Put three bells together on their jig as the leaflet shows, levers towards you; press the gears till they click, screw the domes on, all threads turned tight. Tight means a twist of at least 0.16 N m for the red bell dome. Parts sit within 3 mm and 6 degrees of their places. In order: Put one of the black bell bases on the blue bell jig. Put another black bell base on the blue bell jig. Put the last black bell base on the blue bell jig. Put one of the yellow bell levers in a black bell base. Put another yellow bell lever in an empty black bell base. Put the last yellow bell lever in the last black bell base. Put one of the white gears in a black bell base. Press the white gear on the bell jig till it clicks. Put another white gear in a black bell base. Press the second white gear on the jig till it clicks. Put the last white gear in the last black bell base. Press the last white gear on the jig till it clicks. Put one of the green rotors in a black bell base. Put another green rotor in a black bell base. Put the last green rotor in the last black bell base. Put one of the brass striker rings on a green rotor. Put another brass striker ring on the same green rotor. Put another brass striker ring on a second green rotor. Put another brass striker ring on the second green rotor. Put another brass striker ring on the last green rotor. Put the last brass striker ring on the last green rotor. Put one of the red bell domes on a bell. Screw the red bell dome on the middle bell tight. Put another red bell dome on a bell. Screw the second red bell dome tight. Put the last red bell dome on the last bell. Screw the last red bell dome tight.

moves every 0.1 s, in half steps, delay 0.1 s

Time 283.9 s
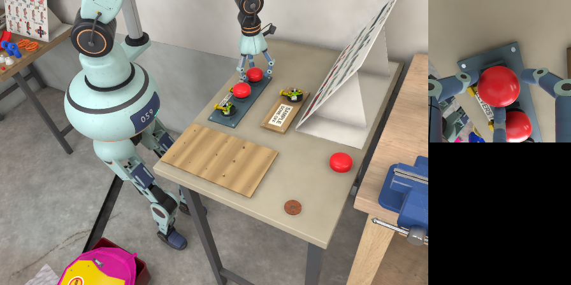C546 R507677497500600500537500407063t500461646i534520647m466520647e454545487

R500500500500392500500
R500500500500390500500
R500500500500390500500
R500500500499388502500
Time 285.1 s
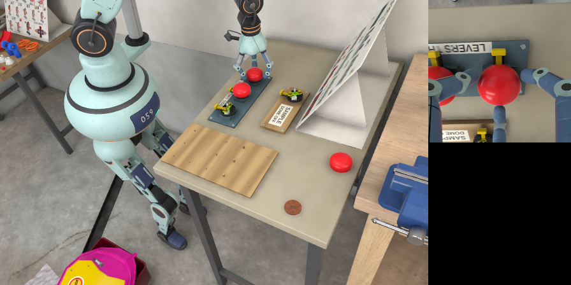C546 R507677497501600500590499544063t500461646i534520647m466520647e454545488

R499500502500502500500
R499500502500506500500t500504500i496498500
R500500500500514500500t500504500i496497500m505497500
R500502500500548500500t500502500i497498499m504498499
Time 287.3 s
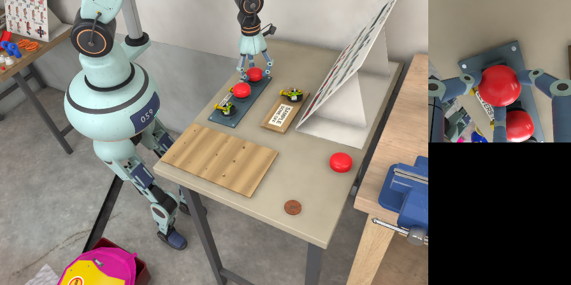C546 R507677497500600500514500401053t500465646i530516646m471517646e454545488

Rt500497500i503501500m498502500
Rt500495500i505502500m497502500
Rt500491500i507505500m492504500
Rt500494500m491504500
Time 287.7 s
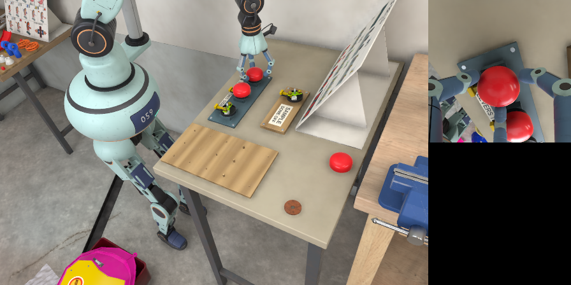C546 R507677497500600500513500401064t500459646i535518646m467520646e454545488

Rm494502500
Ri501502500m498500500
R498494499
R498486499
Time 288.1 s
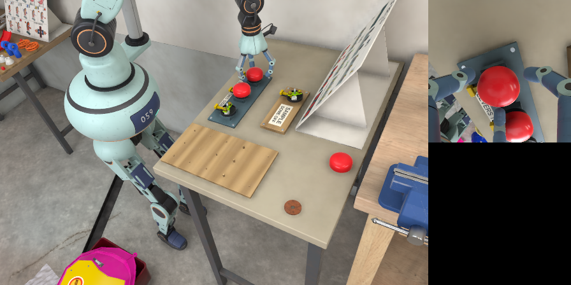C546 R507677497500600500513500401072t500456646i538522646m461522646e454545488

R500482500503500499500
R500480500
R500476500
R500476500
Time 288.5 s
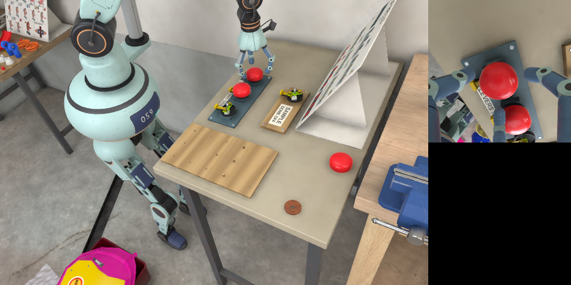C546 R507672497501600501513501401072t500456646i538522646m461522646e451543487

R500480500
R500486500
R500492500
hold
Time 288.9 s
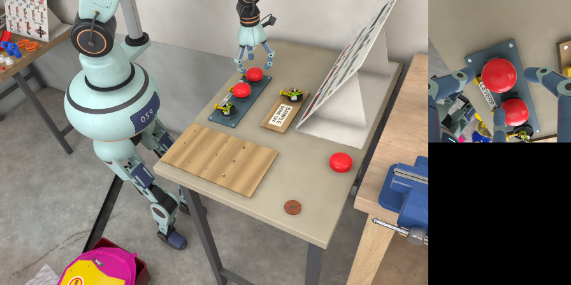C546 R507669497501600501513501401072t500456646i538522646m461522646e449541487

hold
hold
B505500500
B517499500
B531499500
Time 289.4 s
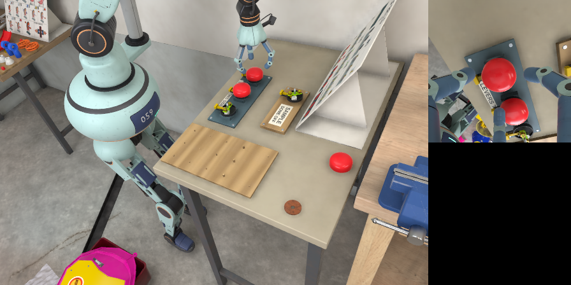C546 R508668497501600501513500401072t500456646i538522646m461522646e451541485

B540498500
B537498500
B523499500
hold
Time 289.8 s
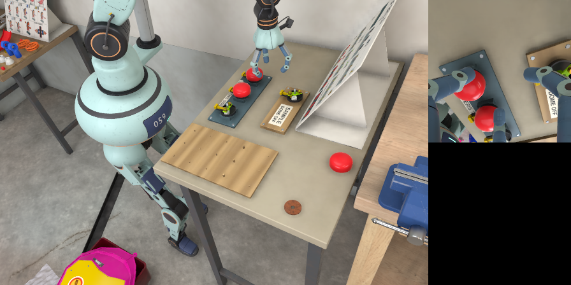C546 R523669487500600501513501401072t500456646i538522646m461522646e464541477

hold
hold
hold
hold
